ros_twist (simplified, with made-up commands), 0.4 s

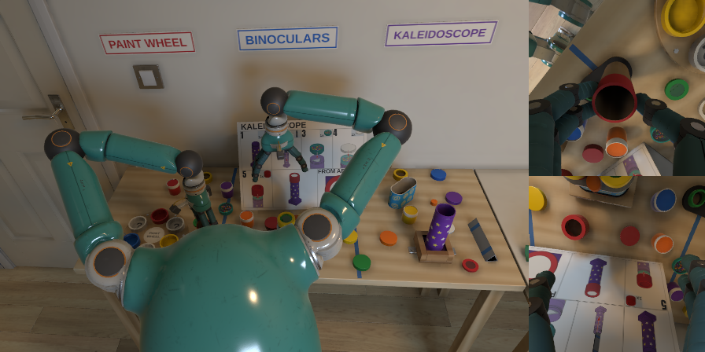R 389 -188 229, 0 -1 -100, 0 100 -1, 126, tips 0 -75 146, 12 74 147, -12 74 147. L 331 54 113, -2 0 -100, 88 48 -1, 33, tips 0 25 145, 12 -27 146, -12 -24 146. Base. Camera -467 -78 984, 74 -6 -67, -14 -99 -7

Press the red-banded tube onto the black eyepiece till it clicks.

right_twist: {linear: {x: 0.000, y: 0.000, z: 0.000}, angular: {x: 0.00, y: 0.00, z: 0.00}}
right_gripper: {position: 0.126}
right_thumb: {thumb_x: 0.000, thumb_y: 0.000, thumb_z: 0.000}
right_index: {index_x: 0.000, index_y: 0.000, index_z: 0.000}
right_middle: {middle_x: 0.000, middle_y: 0.000, middle_z: 0.000}
left_twist: {linear: {x: 0.000, y: 0.000, z: -0.012}, angular: {x: 0.00, y: 0.00, z: 0.00}}
left_gripper: {position: 0.018}
left_thumb: {thumb_x: 0.000, thumb_y: 0.000, thumb_z: 0.000}
left_index: {index_x: 0.000, index_y: 0.000, index_z: 0.000}
left_middle: {middle_x: 0.000, middle_y: 0.000, middle_z: 0.000}
cmd_vel: {linear: {x: 0.000, y: 0.000}, angular: {z: 0.000}}
